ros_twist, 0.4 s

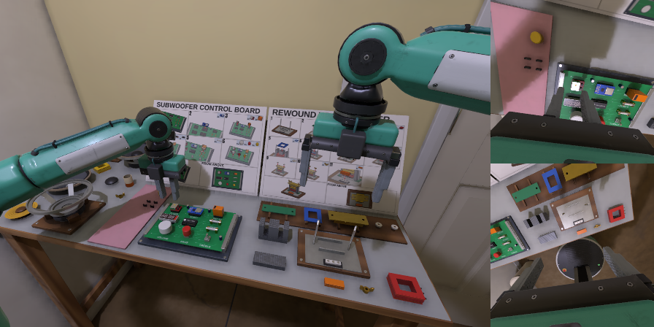R 501 9 246, 0 0 -100, 0 -100 0, 110. L 528 432 82, 0 -1 -100, 18 -98 1, 30. Base. Camera 138 37 478, 80 33 -50, 38 -92 0

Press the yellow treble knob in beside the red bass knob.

right_twist: {linear: {x: 0.000, y: 0.000, z: 0.000}, angular: {x: 0.00, y: 0.00, z: 0.00}}
right_gripper: {position: 0.110}
left_twist: {linear: {x: 0.126, y: 0.189, z: -0.016}, angular: {x: 0.00, y: 0.00, z: 0.00}}
left_gripper: {position: 0.030}
cmd_vel: {linear: {x: 0.000, y: 0.000}, angular: {z: 0.000}}
